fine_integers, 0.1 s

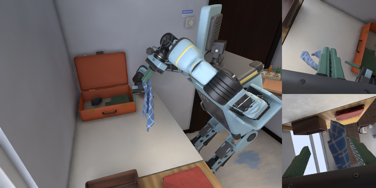R 521 -134 205, 13 91 -40, -99 14 0, 80. L 543 27 437, 59 -4 -81, 14 -98 15, 2. Base. Camera 734 720 773, -21 -84 -50, -97 26 -3
52088,-13411,20487,-13804,15845,8994,7962,54255,2679,43736,28835,2707,9304,179,0,0,0

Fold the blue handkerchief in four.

52767,-13113,20396,-14002,15829,9085,7962,54530,2806,43496,29079,1314,10322,24,13,-6,1
